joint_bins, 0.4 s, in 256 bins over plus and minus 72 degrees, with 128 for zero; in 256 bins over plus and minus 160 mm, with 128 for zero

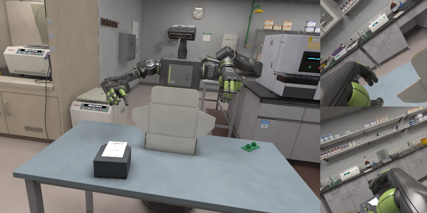R joints 45 53 -44 107 1 -37 124, 639 -233 1066, 72 61 -34, 70 -62 36, 31, tips 15 24 124, 24 71 125, 6 71 125, -10 40 66, -21 39 59. L joints 105 38 -86 85 61 -75 56, 644 202 1130, 21 1 -98, -97 -13 -21, 34, tips 15 -22 124, 23 -71 125, 6 -71 125, -10 -40 66, -21 -39 59. Torso joints 397. Base. Camera 1467 27 1342, -94 -10 -31, -13 99 7

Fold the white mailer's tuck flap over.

129 124 127 126 128 128 126 86 128 127 128 128 127 128 128 128 129 128 128 128 128 128 128 131 112 129 133 112 126 144 90 128 128 128 128 128 128 128 128 128 128 128 128 128 128 128 128 128 128 128
